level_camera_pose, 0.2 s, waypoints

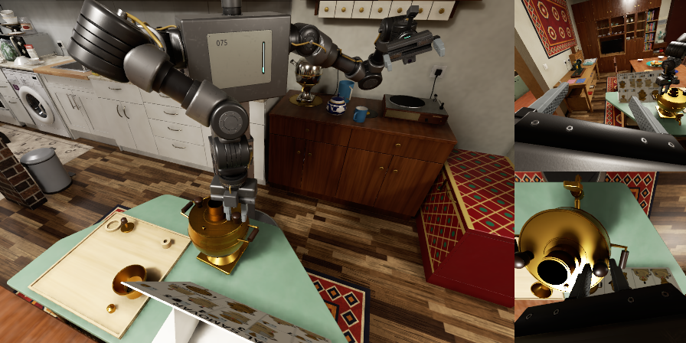R -62 493 452, 0 100 0, 99 0 -15, 32. L 431 157 714, -25 15 -96, -88 37 29, 110. Base. Camera 713, -1 60 80, 100 1 0
R485623363500600500599500485032 L608539428475515404412537529110 B500500500

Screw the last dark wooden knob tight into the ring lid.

R485623363500600500599500485024
